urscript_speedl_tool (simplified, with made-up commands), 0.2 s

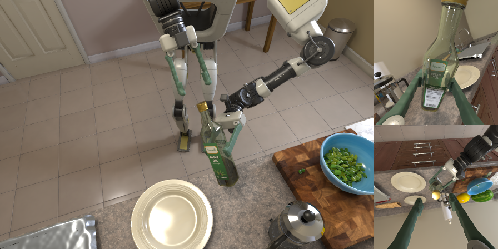R -3 498 517, 31 77 -56, 90 -4 43, 72. L 66 667 387, -41 -5 -91, -77 55 32, 60. Camera 819, -4 80 60, 100 5 0

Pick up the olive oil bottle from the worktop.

right: speedl(in_tool([-0.001, 0.002, 0.025, 0.00, 0.01, 0.01]), a=5)
right: rq_move(118)
left: speedl(in_tool([0.000, 0.000, 0.000, 0.00, 0.00, 0.00]), a=5)
left: rq_move(151)
